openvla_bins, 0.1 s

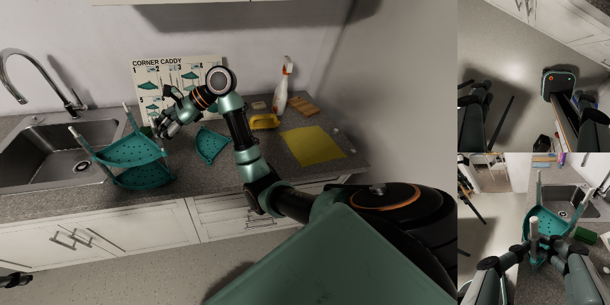R -204 -60 531, -80 50 33, -20 -74 64, 8, tips 0 -13 144, 12 14 146, -12 11 146. L -472 281 331, 0 67 74, 85 -39 35, 126, tips 0 75 145, 12 -74 147, -12 -74 147. Base. Head -32 48. Camera 594, 0 -67 -74

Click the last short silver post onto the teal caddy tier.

128 129 129 129 128 128 0 128 128 128 128 128 128 128 128 128 128 128 128 128 128 128 255 128 128 128 128 128 128 128 128 128 128 128 128 128 128
